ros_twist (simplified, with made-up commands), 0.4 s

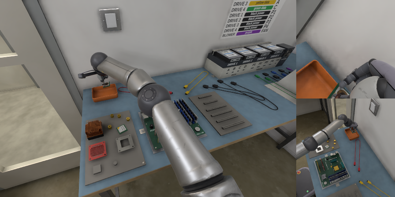R 738 -127 68, 6 1 -100, 98 -19 6, 7, tips 13 26 105, 13 54 106, 6 37 55, -9 35 49. Base. Head -30 42. Camera 124 -43 475, 64 -37 -67, -50 -87 0

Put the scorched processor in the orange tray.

twist: {linear: {x: -0.004, y: -0.003, z: -0.089}, angular: {x: -0.02, y: 0.01, z: -0.02}}
gripper: {position: 0.000}
thumb: {thumb_x: 0.000, thumb_y: 0.000, thumb_z: 0.000}
index: {index_x: 0.000, index_y: 0.000, index_z: 0.000}
middle: {middle_x: 0.000, middle_y: 0.000, middle_z: 0.000}
ring: {ring_x: 0.000, ring_y: 0.000, ring_z: 0.000}
cmd_vel: {linear: {x: 0.000, y: 0.000}, angular: {z: 0.000}}
head: {pan: 0.00, tilt: 0.00}
